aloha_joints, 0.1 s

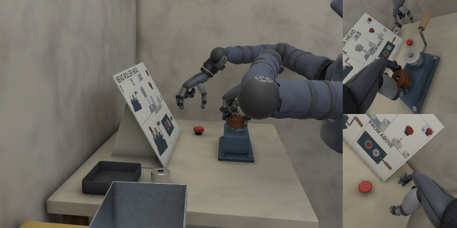R joints 115 68 -113 105 84 -55 26, 563 -318 892, 0 0 -100, 97 25 0, 69, tips 15 5 124, 24 89 125, 6 90 125, -10 40 66, -21 39 59. L joints 93 27 -78 129 66 -84 67, 399 -20 911, 0 0 -100, -81 58 0, 42, tips 15 -19 124, 25 -75 126, 6 -76 126, -10 -40 62, -21 -40 56. Torso joints 538. Camera 465 1237 1215, 11 -97 -22, -99 -12 2
[1.617, 0.463, -1.361, 2.246, 1.157, -1.467, 1.167, 0.43, 0.015, -0.019, 0.124, 0.025, -0.075, 0.126, 0.006, -0.076, 0.126, -0.010, -0.040, 0.062, -0.021, -0.040, 0.056, 2.012, 1.180, -1.964, 1.840, 1.459, -0.954, 0.461, 0.72, 0.015, 0.005, 0.124, 0.024, 0.089, 0.125, 0.006, 0.090, 0.125, -0.010, 0.040, 0.066, -0.021, 0.039, 0.059, 0.538]

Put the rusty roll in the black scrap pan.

[1.676, 0.455, -1.321, 2.220, 1.236, -1.484, 1.153, 0.28, 0.019, -0.059, 0.110, 0.021, -0.053, 0.119, 0.006, -0.053, 0.118, -0.010, -0.040, 0.059, -0.020, -0.039, 0.054, 2.011, 1.181, -1.965, 1.844, 1.455, -0.951, 0.465, 0.73, 0.015, 0.004, 0.124, 0.024, 0.089, 0.125, 0.006, 0.089, 0.125, -0.010, 0.040, 0.067, -0.021, 0.039, 0.060, 0.539]
